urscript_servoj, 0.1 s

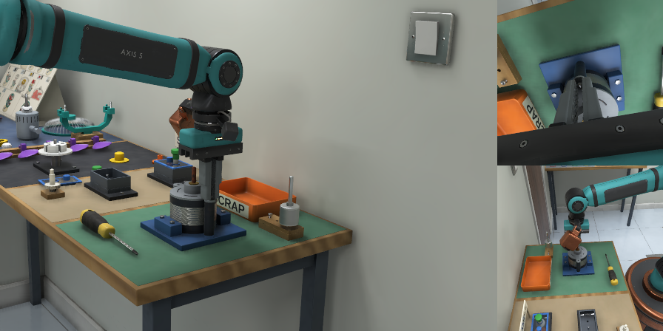R joints 14 0 101 0 78 -85, 647 -154 95, 0 0 -100, -94 34 0, 8. Camera -278 -803 442, 83 51 -25, 53 -85 4
servoj([0.2495, 0.0036, 1.7580, -0.0028, 1.3665, -1.4757])
rq_move(236)

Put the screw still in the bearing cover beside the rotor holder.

servoj([0.2505, 0.0012, 1.7362, -0.0027, 1.3899, -1.4772])
rq_move(255)
